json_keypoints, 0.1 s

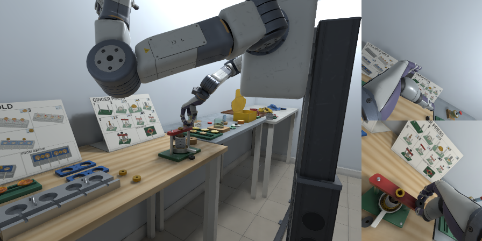R 423 -200 150, 1 -2 -100, 98 -19 1, 21, tips 15 29 124, 23 64 125, 6 65 125, -10 43 56, -22 42 51. L 552 137 605, 24 -91 -34, -95 -29 9, 96, tips 15 12 123, 21 -106 124, 4 -106 125, -13 -107 122, -28 -104 102. Base. Camera 2 779 368, 42 -89 -19, -90 -43 1
{"right": {"points": [422.7, -197.7, 269.5, 403.2, -195.9, 149.3, 443.8, -203.6, 149.7], "thumb": [15.2, 28.5, 124.1], "index": [23.4, 64.3, 124.9], "middle": [6.1, 65.4, 124.9], "ring": [-10.5, 42.9, 55.7], "little": [-22.0, 41.8, 50.8]}, "left": {"points": [522.7, 246.4, 646.0, 496.8, 120.5, 610.8, 607.3, 154.2, 600.0], "thumb": [15.0, 12.0, 123.1], "index": [21.1, -105.6, 124.2], "middle": [4.0, -106.2, 125.3], "ring": [-12.6, -106.9, 121.5], "little": [-28.1, -104.4, 102.2]}, "base": [0.0, 0.0, 0.000]}

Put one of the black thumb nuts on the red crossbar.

{"right": {"points": [424.9, -196.5, 267.4, 413.6, -190.3, 147.4, 433.5, -207.4, 147.5], "thumb": [17.5, 50.9, 116.4], "index": [21.7, 54.2, 121.9], "middle": [5.9, 54.2, 120.8], "ring": [-10.7, 43.1, 55.3], "little": [-21.6, 41.8, 50.8]}, "left": {"points": [523.2, 246.5, 645.9, 497.2, 120.5, 610.8, 607.7, 154.2, 599.9]}}
